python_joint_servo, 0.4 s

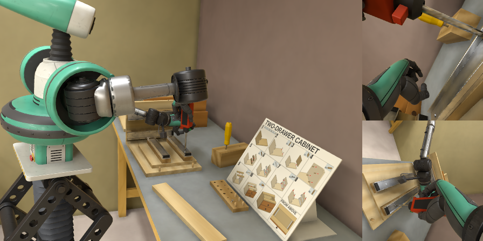R joints 101 17 -105 75 126 -41 -71, 545 97 214, 37 14 -92, -29 96 3, 35, tips 3 16 123, 20 64 124, 6 67 124, -13 72 122, -29 66 109. L joints 57 47 -78 90 -14 -42 59, 651 228 99, 60 33 -73, -78 42 -46, 10, tips 17 -29 106, 18 -65 108, 7 -44 74, -10 -40 66, -21 -39 60. Torso joints 317. Base. Camera -234 -1080 646, 52 80 -30, 85 -53 5
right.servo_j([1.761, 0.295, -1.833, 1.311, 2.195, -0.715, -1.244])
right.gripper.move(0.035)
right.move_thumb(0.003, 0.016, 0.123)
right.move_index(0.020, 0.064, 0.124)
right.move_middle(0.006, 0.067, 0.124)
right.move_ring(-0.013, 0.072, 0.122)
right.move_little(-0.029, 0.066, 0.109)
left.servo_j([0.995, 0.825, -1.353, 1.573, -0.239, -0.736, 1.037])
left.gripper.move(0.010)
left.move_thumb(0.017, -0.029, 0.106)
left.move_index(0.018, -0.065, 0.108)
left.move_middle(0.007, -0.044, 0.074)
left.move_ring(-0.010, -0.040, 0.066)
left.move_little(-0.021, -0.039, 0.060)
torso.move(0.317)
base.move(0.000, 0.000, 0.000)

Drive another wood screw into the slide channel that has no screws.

right.servo_j([1.801, 0.293, -1.885, 1.355, 2.147, -0.638, -1.101])
right.gripper.move(0.020)
right.move_thumb(0.010, 0.064, 0.106)
right.move_index(0.021, 0.044, 0.116)
right.move_middle(0.006, 0.056, 0.120)
right.move_ring(-0.013, 0.067, 0.121)
right.move_little(-0.027, 0.064, 0.109)
left.servo_j([0.995, 0.824, -1.353, 1.571, -0.238, -0.736, 1.036])
left.move_thumb(0.017, -0.028, 0.107)
left.move_little(-0.022, -0.039, 0.059)
